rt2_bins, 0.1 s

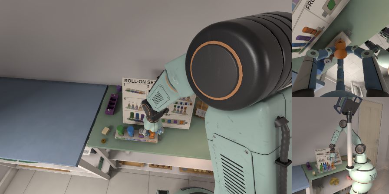R 333 216 906, 2 -1 -100, -96 -27 -2, 30, tips 0 -23 146, 21 12 146, -19 11 146. Base. Camera 44 218 1562, 62 7 -78, 11 -99 0

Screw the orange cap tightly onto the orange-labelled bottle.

0 128 128 128 128 128 128 228 128 128 128 128 128 128 128 128 128 128 128 128
